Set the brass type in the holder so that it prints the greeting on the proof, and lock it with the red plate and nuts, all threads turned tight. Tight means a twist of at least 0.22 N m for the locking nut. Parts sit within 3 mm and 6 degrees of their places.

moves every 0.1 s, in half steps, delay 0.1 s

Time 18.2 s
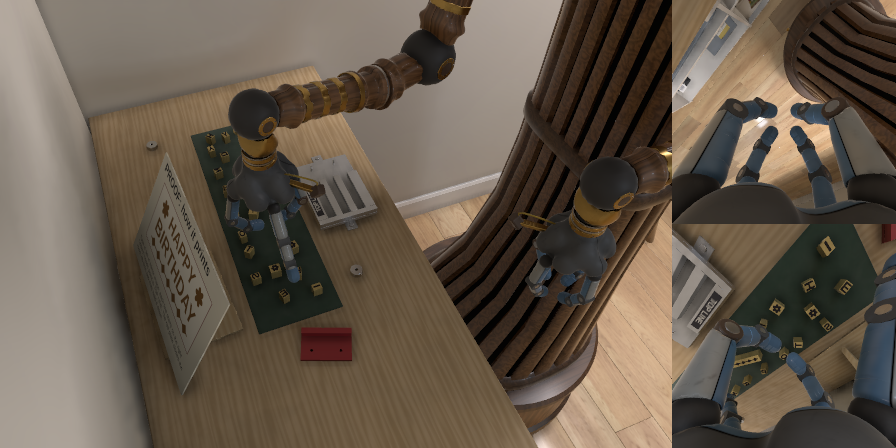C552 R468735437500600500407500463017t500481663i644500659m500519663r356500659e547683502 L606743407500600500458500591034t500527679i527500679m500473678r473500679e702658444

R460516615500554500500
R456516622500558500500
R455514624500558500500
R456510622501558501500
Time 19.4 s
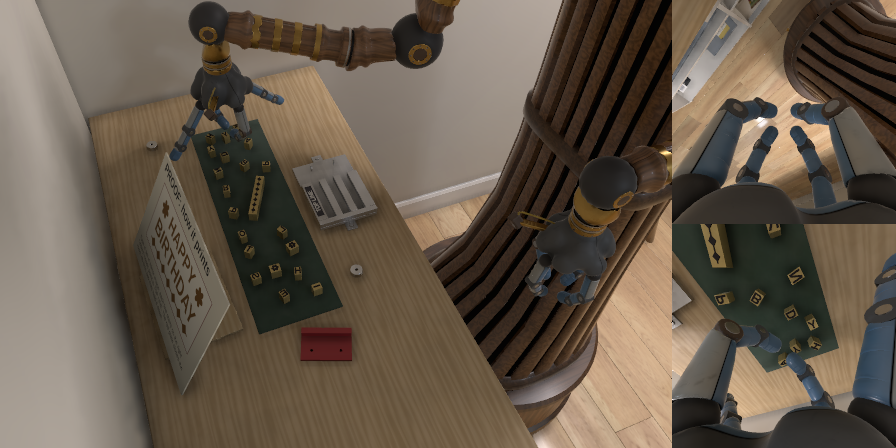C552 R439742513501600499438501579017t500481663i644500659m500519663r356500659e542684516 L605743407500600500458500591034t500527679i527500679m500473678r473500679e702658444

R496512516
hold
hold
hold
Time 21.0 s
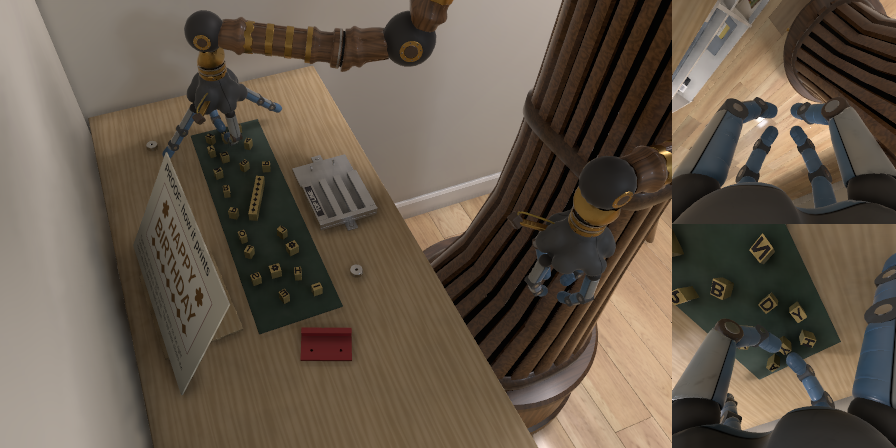C552 R435751517501600500445501584017t500481663i644500659m500519663r356500659e539683516 L605743407500600500458500591034t500527679i527500679m500473678r473500679e702658444

hold
Rt500503500i502500498m500497500r498500498
Rt500505500m500495500
Rt500505500m500495500
R501498501t500502500m500499499
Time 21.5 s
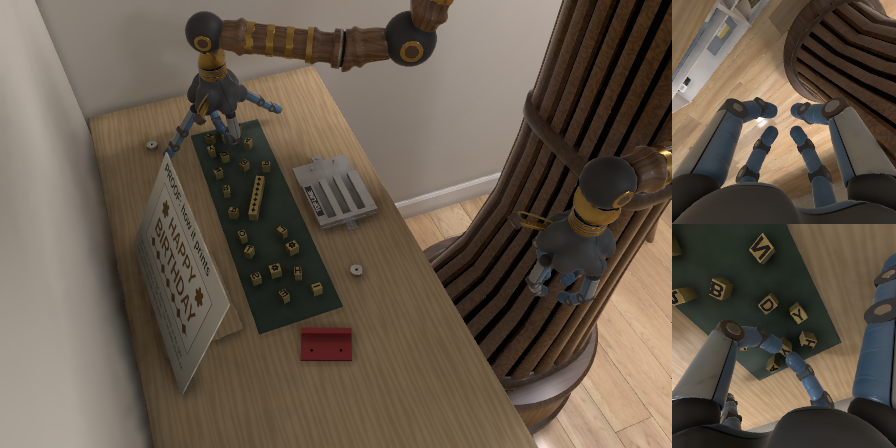C552 R435751517500600500445501584013t500484663i644500660m500517663r356500660e539683516 L605743407500600500458500591034t500527679i527500679m500473678r473500679e702658444

Rt500503497i501500499m500494495r499500499
Ri499500500r501500500
R500496500t500504497i499500501m500493496r501500501
R501476499t500505497i499500501r501500501
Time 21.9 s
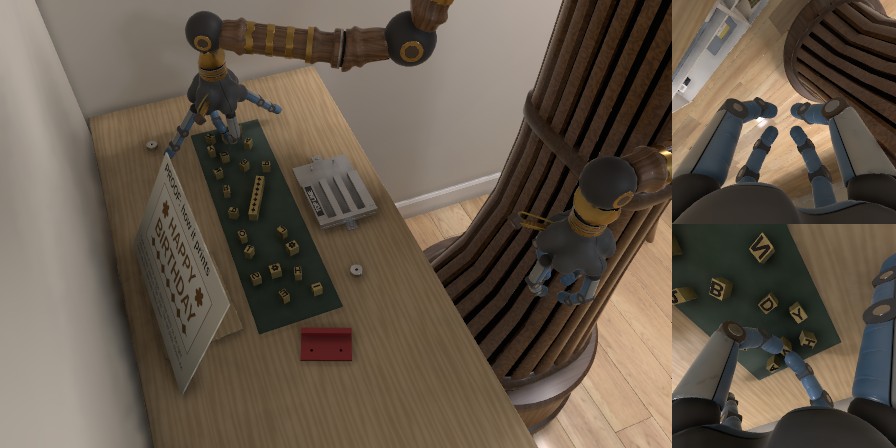C552 R435751517500600500445500584011t500485663i642500661m500516663r358500661e539683516 L605743407500600500458500591034t500527679i527500679m500473678r473500679e702658444

R506456497500498500500i499500500m500492496r501500500
R527446482500486500500t500506496i499500501m500491494r501500501
R551448462500474500500i498500501m500490493r502500501
R572466444500462500500t500507495i495500504m500489492r505500504
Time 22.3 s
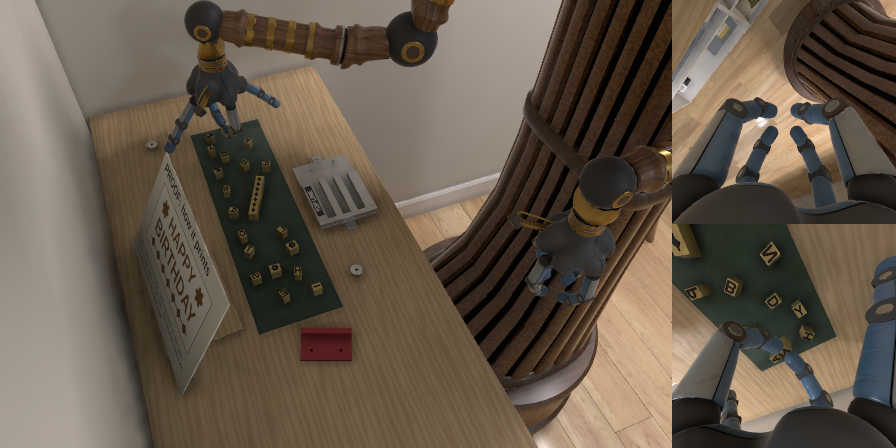C552 R437743515500600500442500581011t500485663i639500664m500516664r361500664e541684516 L605743407500600500458500591034t500527679i527500679m500473678r473500679e702658444

R586486432501454499500i497500503r503500503
R594498426501450499500t500508494m500488491
R596500425500448497500i502500499m500487491r498500499
R594502426499448499500t500509493i498500501m500486490r502500501
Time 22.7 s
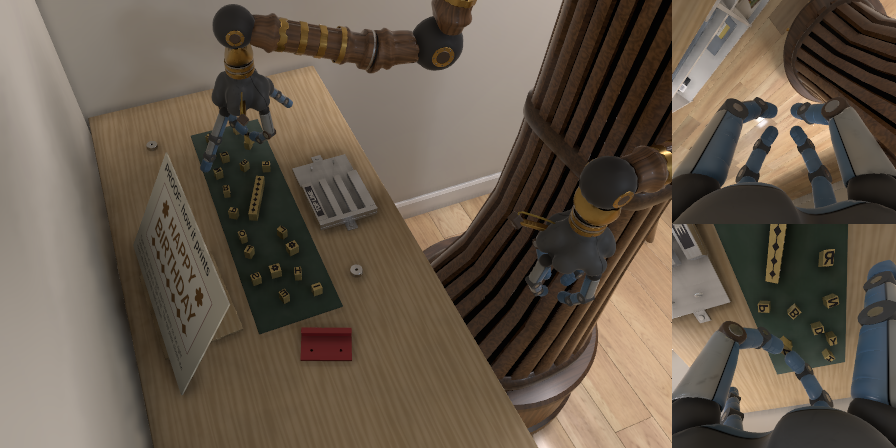C552 R457739499499600501416499554011t500485663i635500666m500516664r365500666e560689520 L605743407500600500458500591034t500527679i527500679m500473678r473500679e702658444

R594500426499450499500
R596500428500450497500t500510493i498500501m500485489r502500501
R596500428500448497500t500510492i502500498m500484488r498500498
R594500426499448499500
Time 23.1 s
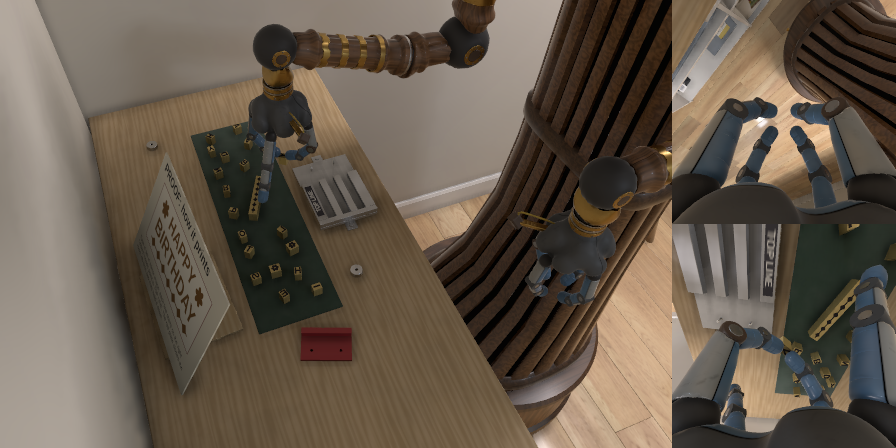C552 R475739485499600501403499523010t500485663i628500672m500516664r372500672e569690524 L605743407500600500458500591034t500527679i527500679m500473678r473500679e702658444

R594500426499450499500t500511491i504500497m500482486r496500497
R594502429500450497500
R589506432500452497500t500512490i504500498m500481485r496500498
R570518444499462499500
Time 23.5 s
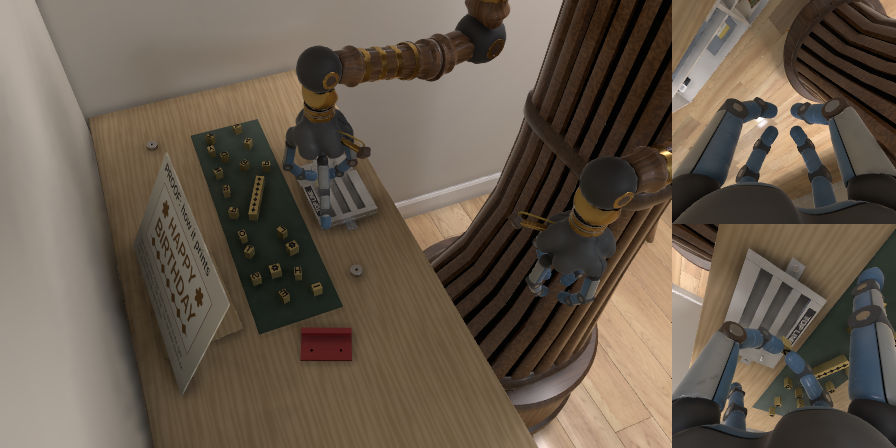C552 R495739469499600501401499484010t500486663i626500673m500516664r374500673e578690528 L606743407500600500458500591034t500527679i527500679m500473678r473500679e702658444

R549532464499474499500
R523532483i500500499r500500499
R507524495499496499500i498500501r502500501
R501512501i496500503r504500502
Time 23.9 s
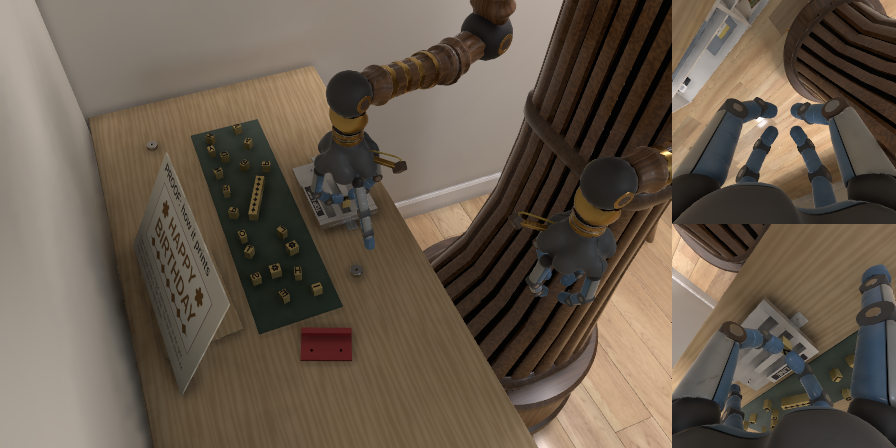C552 R507744460500600501407500464010t500485663i629500671m500516664r371500671e582690531 L606743407500600500458500591034t500527679i527500679m500473678r473500679e702658444

Ri493500504r507500504
Ri496500502
Ri501500499r505500503
Ri499500500r504500502
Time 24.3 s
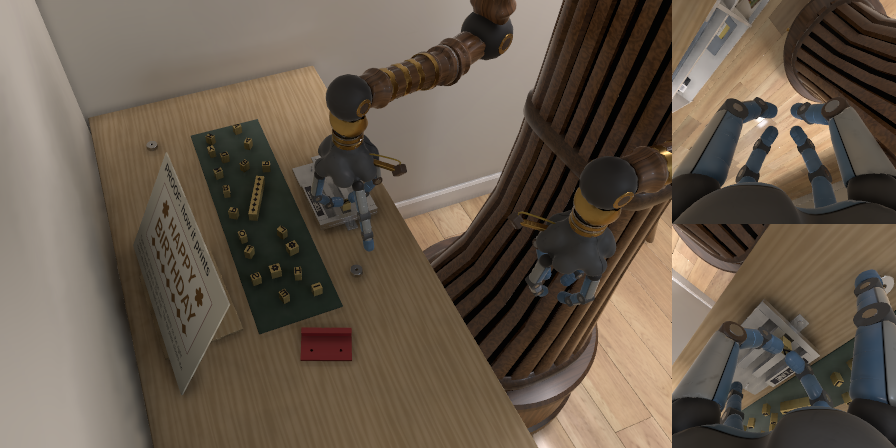C552 R507746460500600500407500464010t500485663i623500675m500516664r377500674e582690531 L606743407500600500458500591034t500527679i527500679m500473678r473500679e702658444

hold
hold
R500500503i496500502r501500500
hold
Ri496500502r502500500
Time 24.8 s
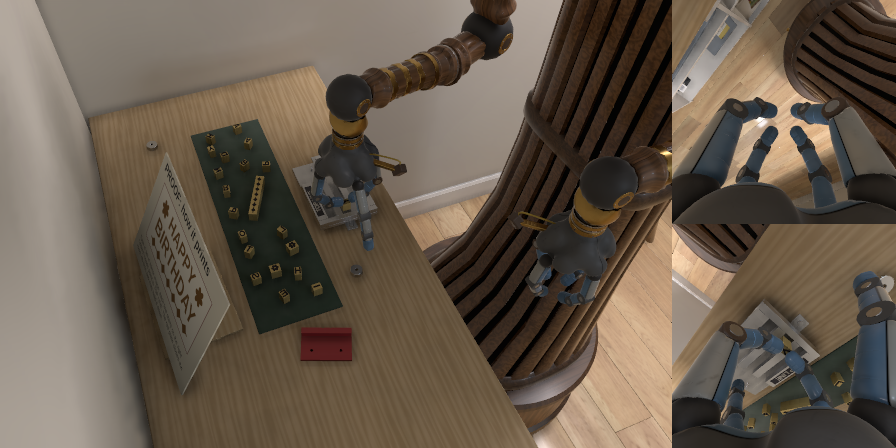C552 R507746461500600500407500464010t500485663i620500675m500516664r382500676e582690531 L606743407500600500458500591034t500527679i527500679m500473678r473500679e702658444

Rr503500501
hold
R501502499
R503508494500502500500
R503508494
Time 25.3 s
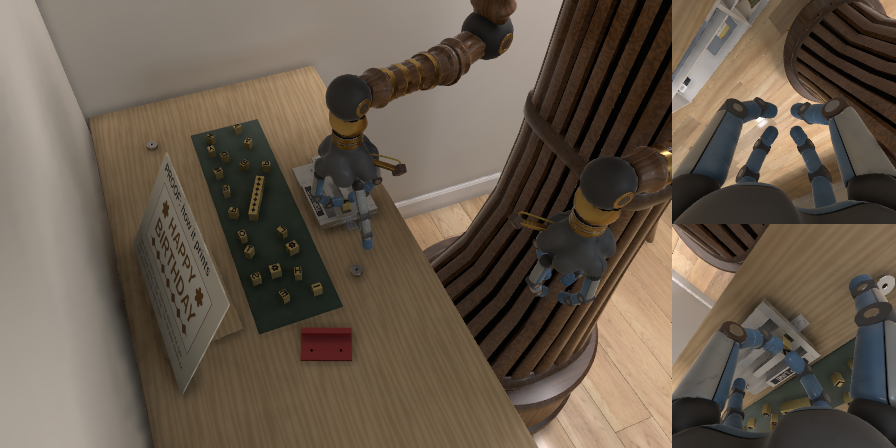C552 R507747460500600500407500464011t500485663i618500677m500516664r385500677e582690531 L606743407500600500458500591034t500527679i527500679m500473678r473500679e702658444

hold
hold
R501500501
hold
R501504501
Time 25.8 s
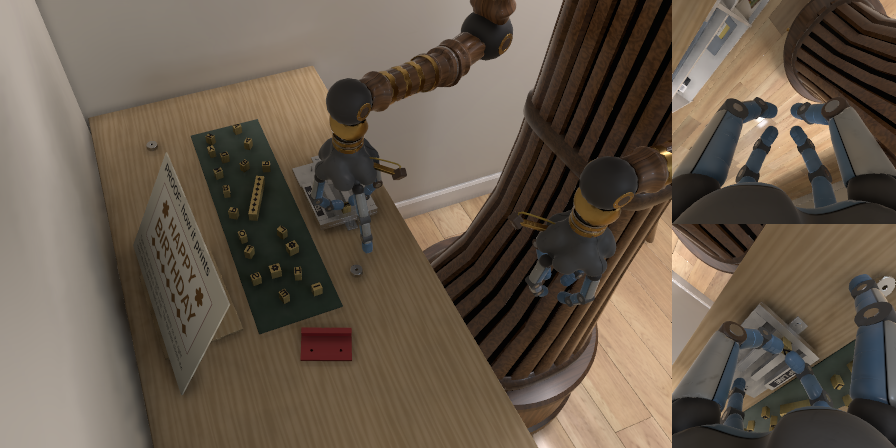C552 R507748460500600500407500464010t500485663i618500677m500516664r385500677e582690531 L606743407500600500458500591034t500527679i527500679m500473678r473500679e702658444

R503510500
R503512497
R503506497
R503502497
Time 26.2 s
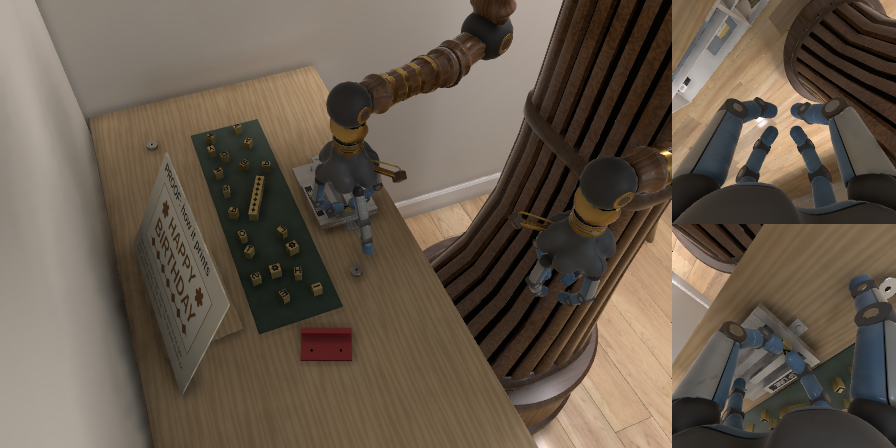C552 R507749459500600500407500464011t500485663i618500677m500516664r385500677e582690531 L606743407500600500458500591034t500527679i527500679m500473678r473500679e702658444

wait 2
Rt500506495m500490493
Rt500500499m500499500
Rt500499500m500501500
Rt500498500m500502500
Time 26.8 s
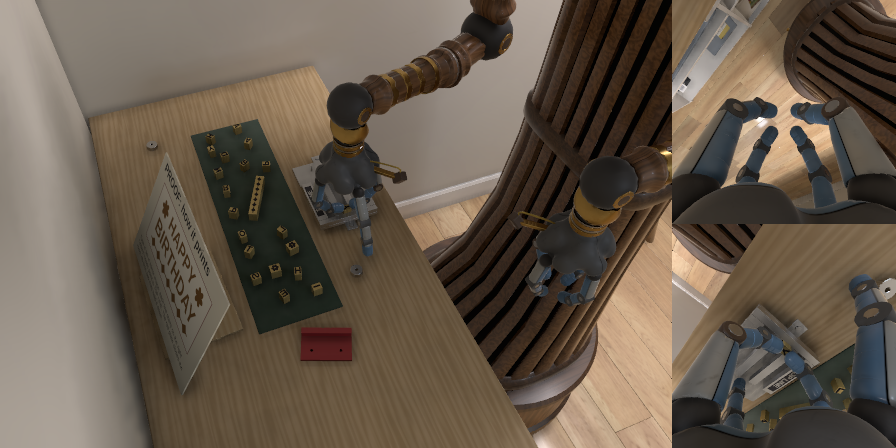C552 R507750459500600500407500464011t500485663i618500677m499516664r385500677e582690531 L606743407500600500458500591034t500527679i527500679m500473678r473500679e702658444

Rt500497500m501503500
Rt500497500m501503500
hold
Ri507500497m500501500r493500497
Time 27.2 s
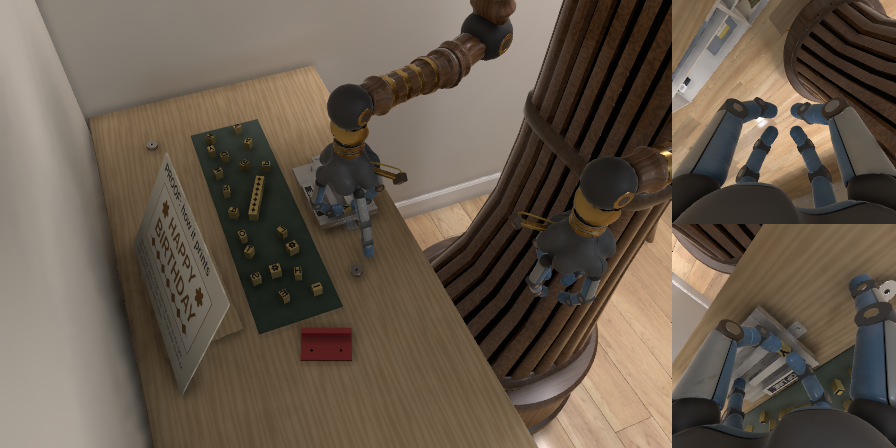C552 R507750459500600500407500464017t500482663i618500677m500519664r385500677e582690531 L606743407500600500458500591034t500527679i527500679m500473678r473500679e702658444

R500492500i516500490r481500490
R500478500i521500487m500499500r480500488
R489466512500494500500i518500487r484500489
R470460530500486500500i513500490m500499499r487500490
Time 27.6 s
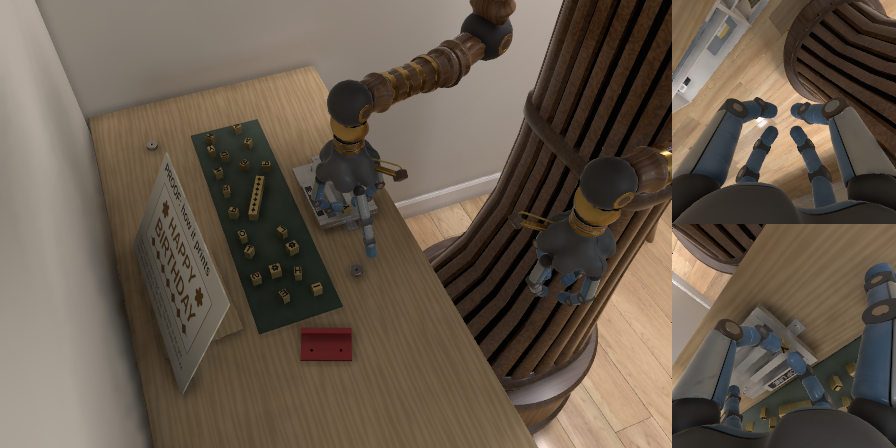C552 R507747459500600500407500464018t500481663i636500666m500519664r367500668e581690530 L606743407500600500458500591034t500527679i527500679m500473678r473500679e702658444

R446466551500476500500r490500492
R420482570500466500500i503500497r493500494
R406494585500460500500i505500496
R404500588501460499500
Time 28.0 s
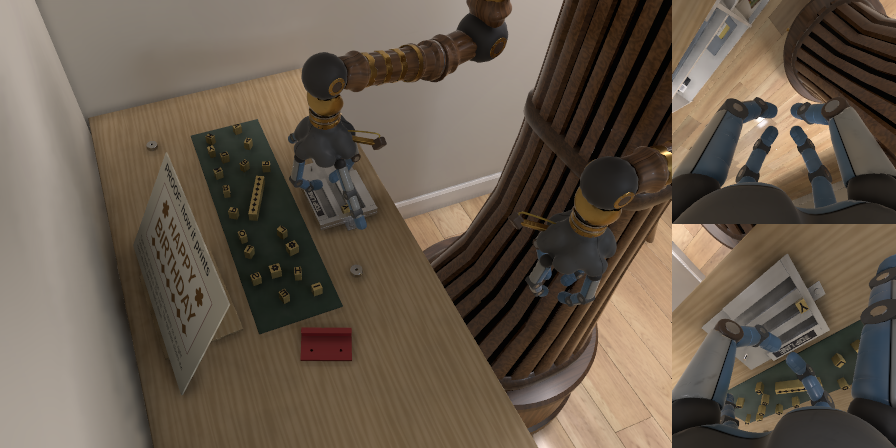C552 R493741471500600499417500445017t500481663i640500663m500518663r356500659e579690529 L606743407500600500458500591034t500527679i527500679m500473678r473500679e702658444

R405500587501460501500i505500496r499500499
R405500587501460501500i505500496
R404500588501458501500i503500497
R404498588501458501500
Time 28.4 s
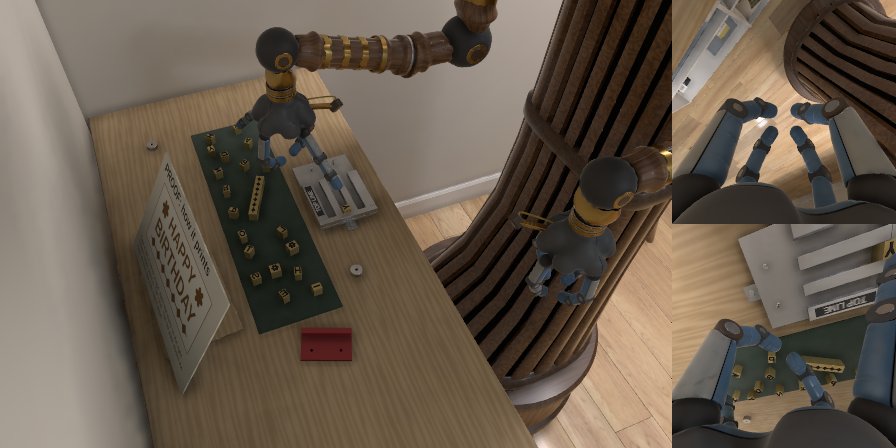C552 R472741490501600499438500421017t500481663i645500659m500518663r354500657e570690524 L605743407500600500458500591034t500527679i527500679m500473678r473500679e702658444

R408500586503460503500i502500498
R412502582502464504500i504500497
R429506566502470504500
R457514542501482501500i502500498
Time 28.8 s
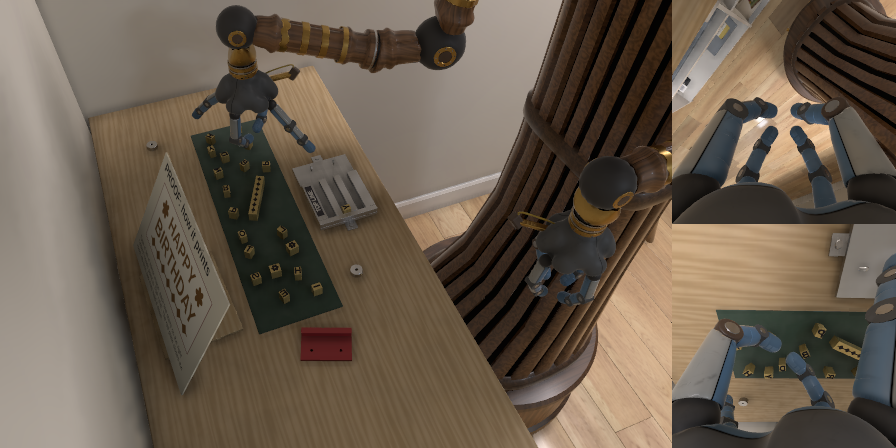C552 R452742508501600499464499407017t500481663i645500659m500518663r354500657e555688519 L605743407500600500458500591034t500527679i527500679m500473678r473500679e702658444

R480516519503492503500
R495508506
R501500501501500501500
hold
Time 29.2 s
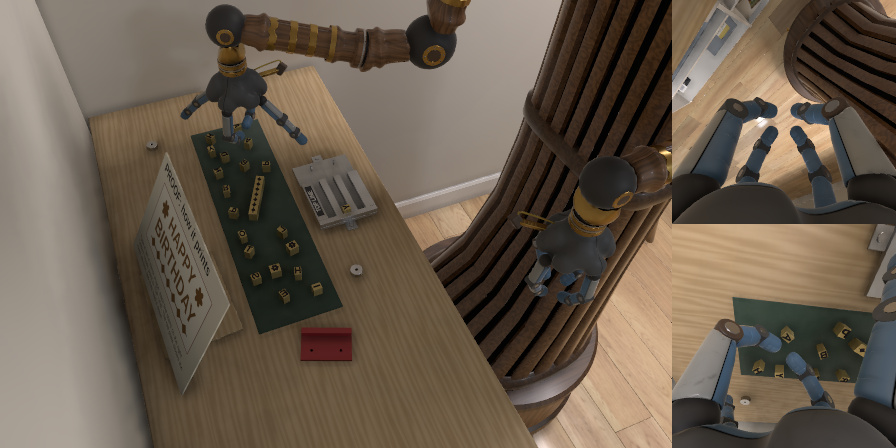C552 R447744512500600500470500405017t500481663i646500657m500518663r354500657e550687519 L605743407500600500458500591034t500527679i527500679m500473678r473500679e702658444

hold
R508514497501502501500
R514526494501504501500
R513528495
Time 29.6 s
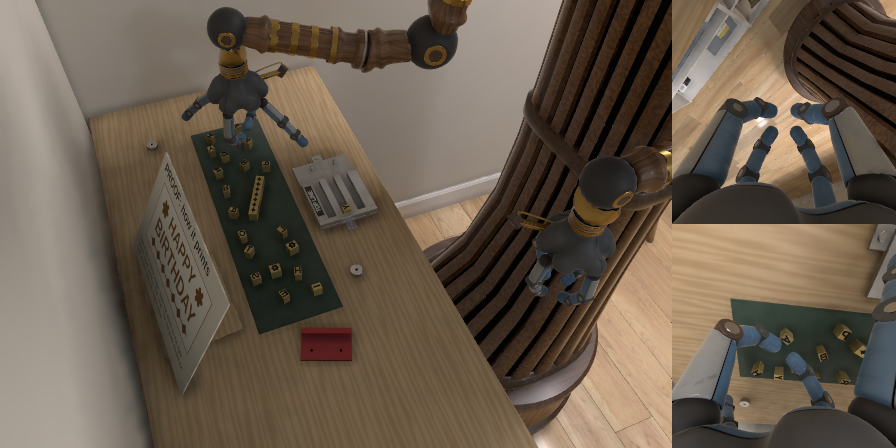C552 R449748512500600500469501405017t500481663i646500657m500518663r354500657e552687519 L605743407500600500458500591034t500527679i527500679m500473678r473500679e702658444

R506522497
R503512500
R503504500
hold
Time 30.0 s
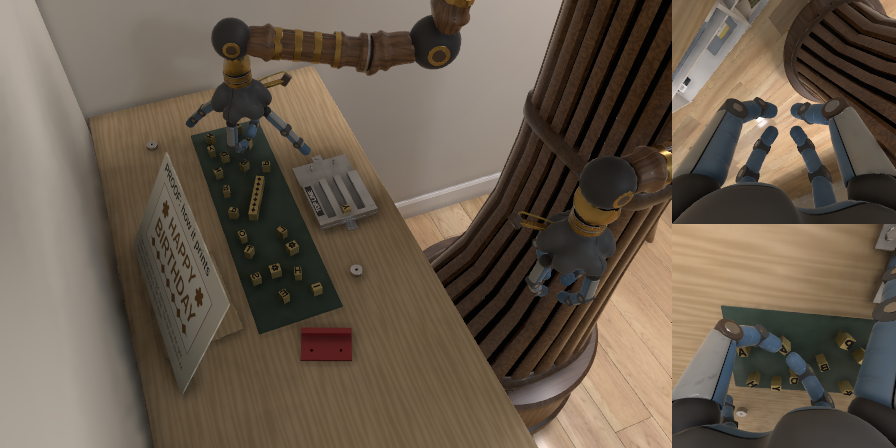C552 R449751511500600500468501405017t500481663i646500657m500518663r354500657e553687519 L605743407500600500458500591034t500527679i527500679m500473678r473500679e702658444

hold
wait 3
R501496499
hold
hold
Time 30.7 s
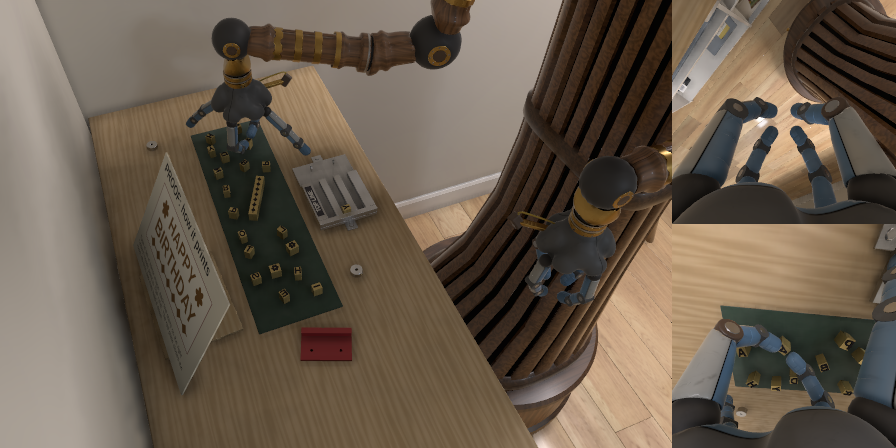C552 R449751511500600500468500405017t500481663i646500657m500518663r354500657e553687519 L605743407500600500458500591034t500527679i527500679m500473678r473500679e702658444

hold
R501500501t500505500m500495500
hold
Rt500505500m500495500
Rt500501499m500499499
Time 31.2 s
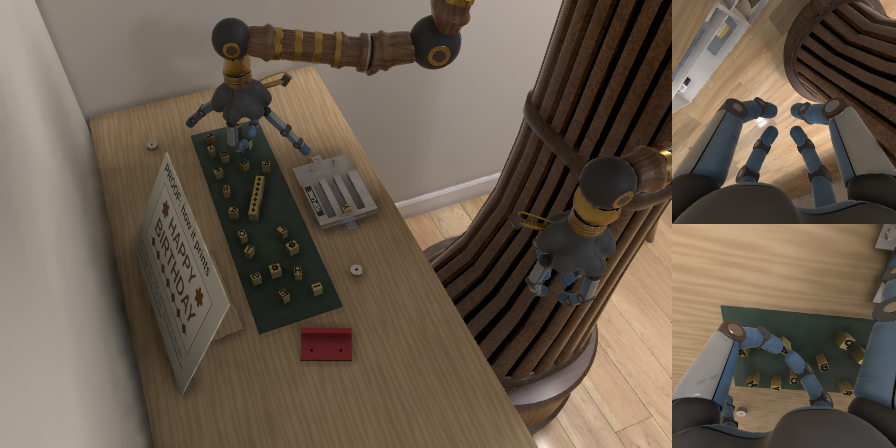C552 R449751511500600500468500405011t500485664i646500657m500515664r354500657e553687519 L605743407500600500458500591034t500527679i527500679m500473678r473500679e702658444

Rt500505496i496500503m500492494r502500502
Rt500509492i493500506m500486489r505500504
Rt500512490i492500506m500482485r508500506
Ri492500506r508500506
R503486500i492500506r508500506
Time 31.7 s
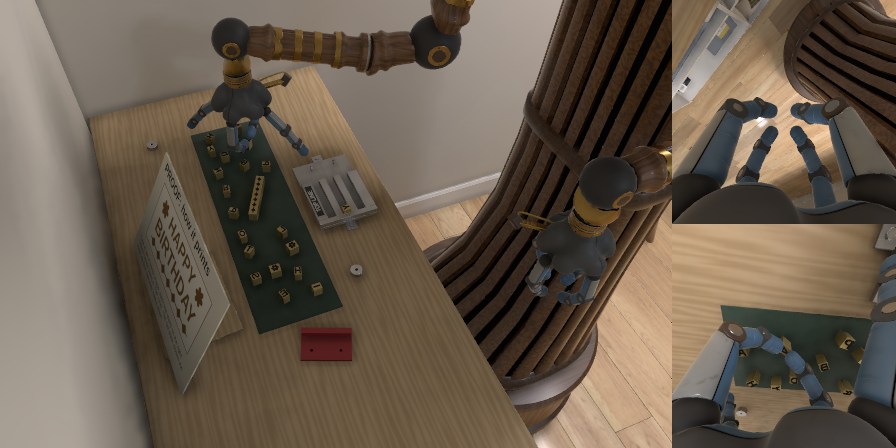C552 R449751511500600500468500405011t500485663i639500663m500515663r360500662e553687519 L605743407500600500458500591034t500527679i527500679m500473678r473500679e702658444

R503466500i492500505r508500505
R516450488499506501500i492500505r508500505
R542444465500518500500i492500505r508500505
R571456443500530500500i492500505
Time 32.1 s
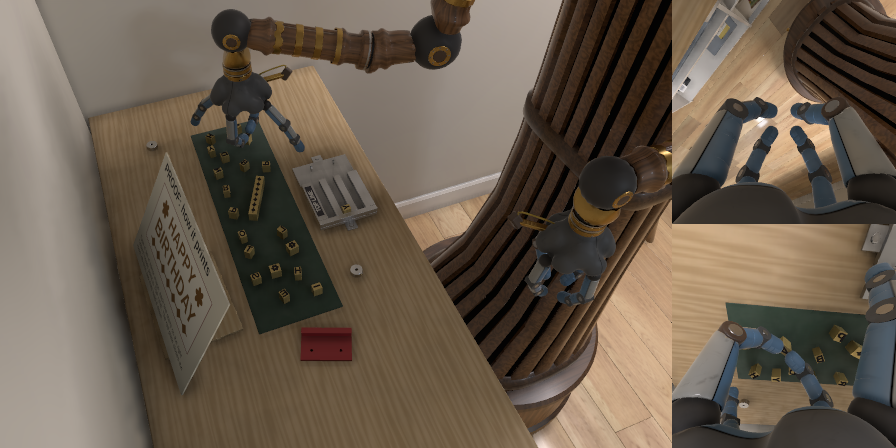C552 R450745510499600500467500406011t500485663i630500669m500515663r369500668e554688519 L605743407500600500458500591034t500527679i527500679m500473678r473500679e702658444

R590478425500540500500i491500505r506500504
R600494418499544499500i491500504r506500503
R599500415499544499500i492500504m500481485r506500503
R601502413500544497500r506500503
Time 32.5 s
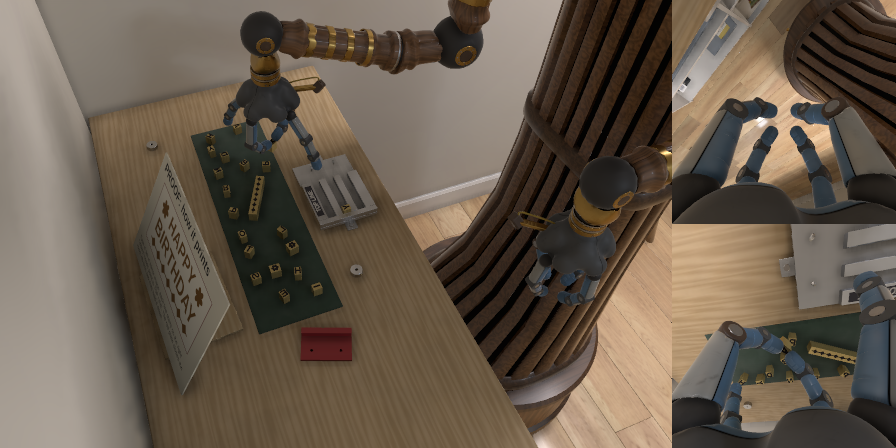C552 R471738493498600501438499421011t500485663i619500675m500515663r377500673e570690525 L606743407500600500458500591034t500527679i527500679m500473678r473500679e702658444

R602500415497544497500
R602500415497544497500
R602500415497544497500r503500502
R591510424499538499500
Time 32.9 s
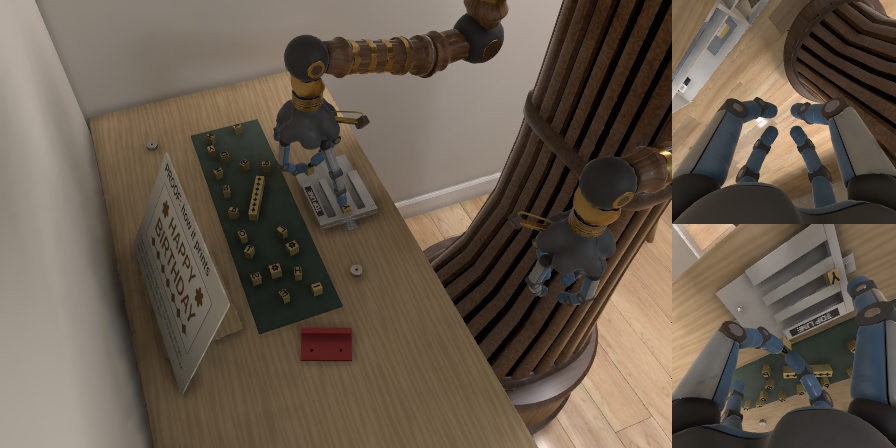C552 R490739477499600501418499443011t500485663i615500677m500515663r381500675e578690529 L605743407500600500458500591034t500527679i527500679m500473678r473500679e702658444

R571526443499530499500
R546532464497520497500
R519530485e502500510
R504520498
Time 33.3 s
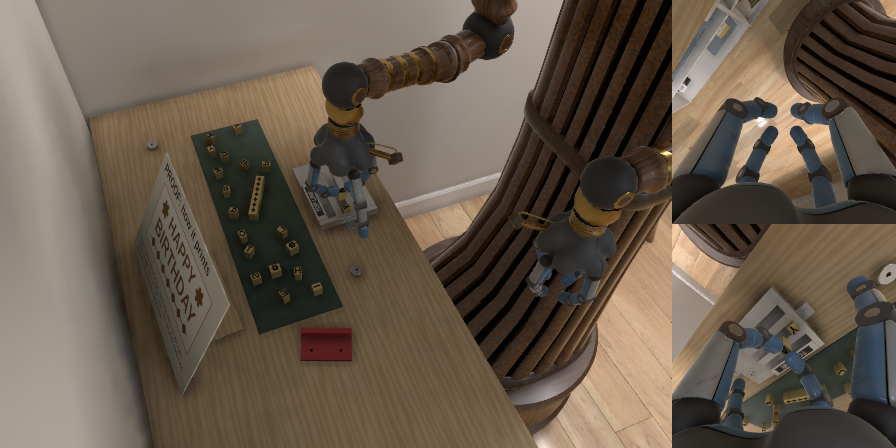C552 R506744463499600500407500464011t500485663i615500677m500515663r384500676e582690532 L606743407500600500458500591034t500527679i527500679m500473678r473500679e702658444

hold
R501500501500500500500
hold
hold
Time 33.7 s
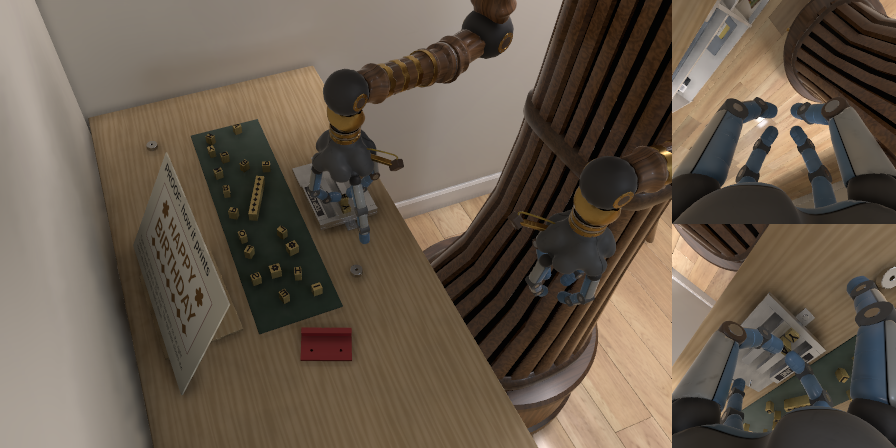C552 R506746463500600500407500464011t500485663i615500677m500515663r384500677e582690532 L605743407500600500458500591034t500527679i527500679m500473678r473500679e702658444

R501506499
R501510499
R501508499
hold
